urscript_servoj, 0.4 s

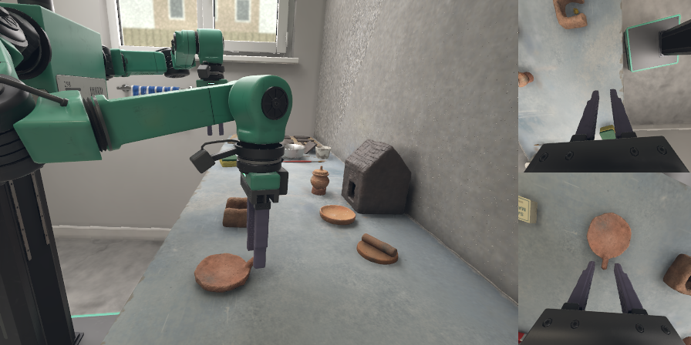R joints 42 52 -40 92 63 -99 19, 492 -335 42, 0 0 -100, -12 99 0, 36. L joints 94 41 -85 121 95 -93 163, 422 68 172, 5 -4 -100, -99 12 -5, 21. Torso joints 727. Camera 441 -699 284, 13 95 -29, 99 -13 3
servoj([0.7383, 0.9079, -0.7001, 1.6132, 1.0982, -1.7281, 0.3308]) # right
rq_move(139) # right
servoj([1.6492, 0.7198, -1.4773, 2.1101, 1.6522, -1.6180, 2.8468]) # left
rq_move(189) # left
set_torso([0.727])

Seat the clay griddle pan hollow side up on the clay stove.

servoj([0.7139, 0.8985, -0.7130, 1.5951, 1.0788, -1.6875, 0.3239]) # right
